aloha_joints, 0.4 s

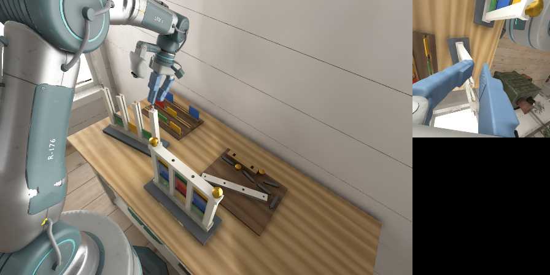R joints -15 30 85 10 85 -67, 513 172 1052, -37 8 -92, -91 17 38, 16. Torso joints 144. Base. Camera 115 -279 1500, 60 32 -73, 56 -82 11
[-0.256, 0.515, 1.487, 0.178, 1.489, -1.173, 0.18, 0.144, 0.000, 0.000, 0.000]

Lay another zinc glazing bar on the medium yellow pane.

[-0.043, 0.534, 1.589, 0.194, 1.351, -1.137, 0.18, 0.144, 0.000, 0.000, 0.000]
